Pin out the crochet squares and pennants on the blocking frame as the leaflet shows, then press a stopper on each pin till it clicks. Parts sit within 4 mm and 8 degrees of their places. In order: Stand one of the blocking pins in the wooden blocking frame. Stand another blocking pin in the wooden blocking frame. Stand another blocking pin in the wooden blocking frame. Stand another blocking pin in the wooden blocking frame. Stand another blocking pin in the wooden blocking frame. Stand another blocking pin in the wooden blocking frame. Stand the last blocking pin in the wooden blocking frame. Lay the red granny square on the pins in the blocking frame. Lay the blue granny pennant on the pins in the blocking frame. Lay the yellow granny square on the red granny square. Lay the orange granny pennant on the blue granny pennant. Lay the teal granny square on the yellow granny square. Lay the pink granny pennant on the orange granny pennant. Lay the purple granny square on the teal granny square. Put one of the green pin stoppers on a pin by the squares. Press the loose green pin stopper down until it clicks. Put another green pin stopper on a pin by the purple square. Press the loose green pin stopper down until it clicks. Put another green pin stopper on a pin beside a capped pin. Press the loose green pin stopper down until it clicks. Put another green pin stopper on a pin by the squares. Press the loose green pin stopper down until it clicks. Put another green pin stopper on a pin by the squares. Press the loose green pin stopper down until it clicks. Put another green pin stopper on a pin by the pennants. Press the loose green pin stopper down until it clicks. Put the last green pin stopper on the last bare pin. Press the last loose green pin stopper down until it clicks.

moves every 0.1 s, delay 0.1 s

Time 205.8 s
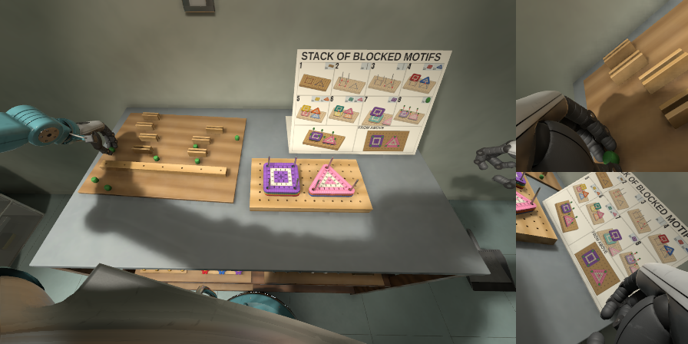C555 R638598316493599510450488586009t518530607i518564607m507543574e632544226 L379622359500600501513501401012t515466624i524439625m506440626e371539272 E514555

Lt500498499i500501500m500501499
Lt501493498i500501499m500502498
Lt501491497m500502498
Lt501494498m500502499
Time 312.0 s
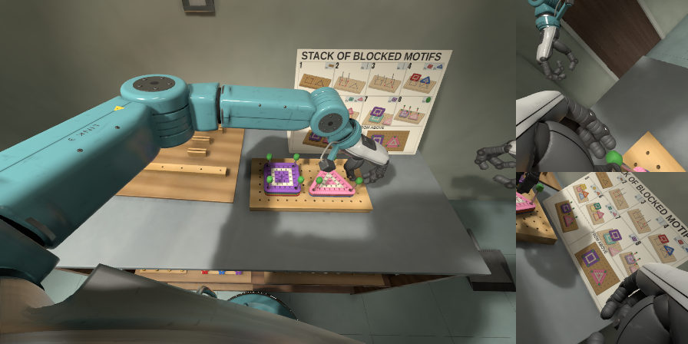C555 R638597316493599510450488586009t518530607i518564607m507543574e632543226 L563601317513599499401513507016t515467623i524436625m506435626e462550315 E514555

Lt500502501
hold
hold
L500490500t501501500
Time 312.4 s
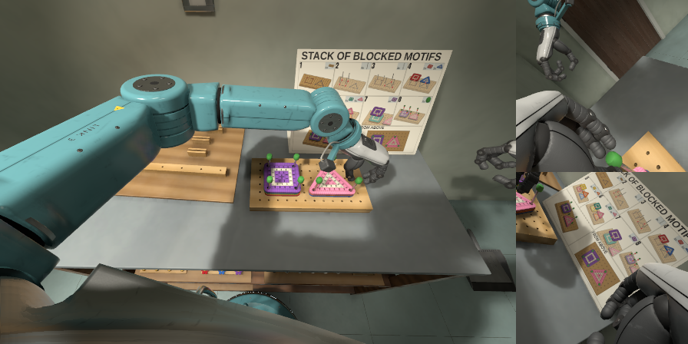C555 R638597316493599510450488586009t518530607i518564607m507543574e632543226 L563601317513599499401513507019t515470624i524436625m506435626e462549315 E514555

L500479500
L498467501e497479504
L492462503
L475469510
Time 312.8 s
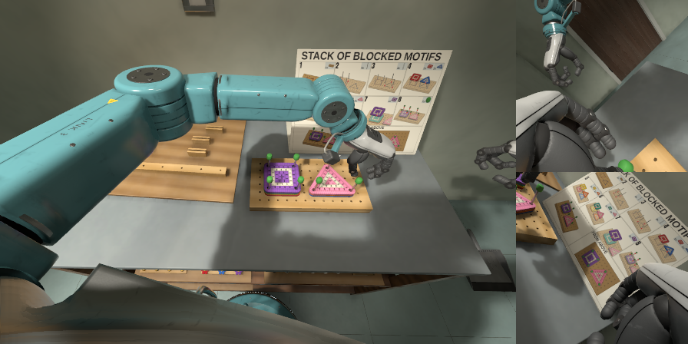C555 R638597316493599510450488586009t518530607i518564607m507543574e632543226 L563593317514599499401514507020t515471624i524436625m506435626e461545316 E514555

L458481517
L449488521
L447491521e452497503
L447493521e453497500
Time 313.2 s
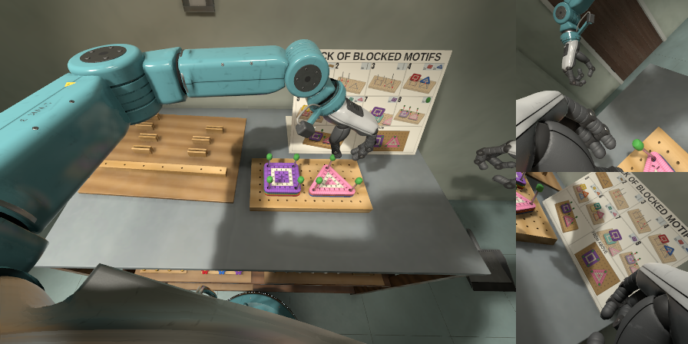C555 R638598316493599510450488586009t518530607i518564607m507543574e632544226 L548583323514599500401514507020t515471624i524436625m506435626e447541319 E514555

L447493521e454498497
L447493522
L447493522
L449493520
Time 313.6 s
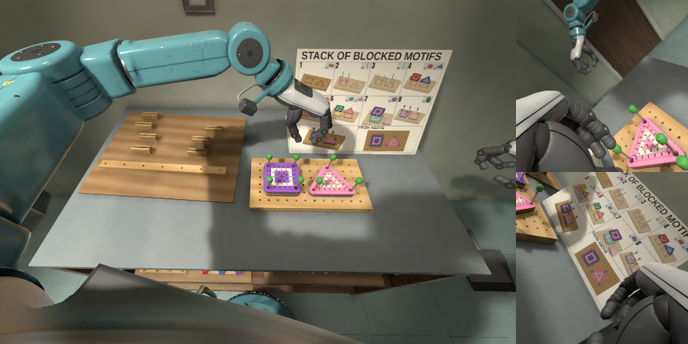C555 R638597316493599510450488586009t518530607i518564607m507543574e632543226 L526580332514599500401514507020t515471624i524436625m506435626e427540317 E514555

L453494518
L463495515
L475497511e485496494
L487499506
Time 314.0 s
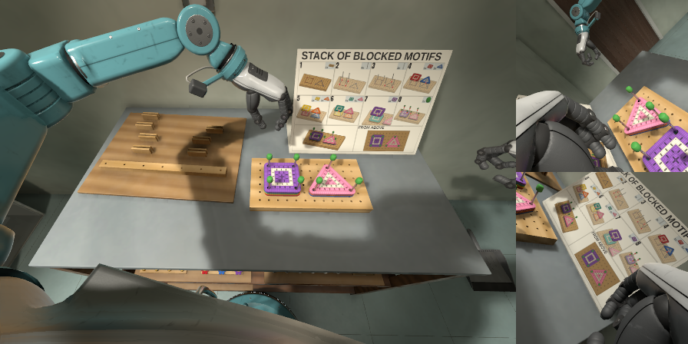C555 R638597316493599510450488586009t518530607i518564607m507543574e632543226 L506577340514599500401514507020t515471624i524436625m506435626e413541313 E514555

L496499502
L500500500
hold
hold
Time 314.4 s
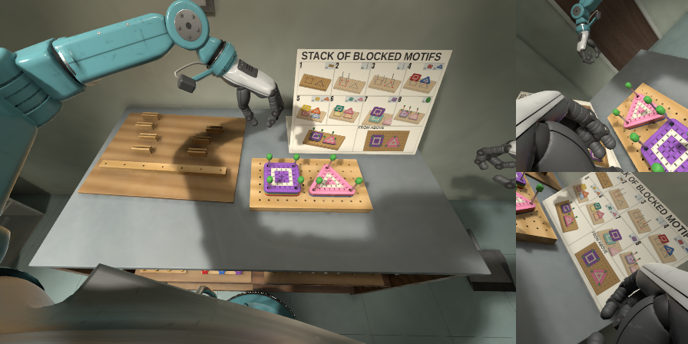C555 R638597316493599510450488586009t518530607i518564607m507543574e632543226 L503577341514599499401514507020t515471624i524436625m506435626e411540312 E514555

hold
hold
hold
hold
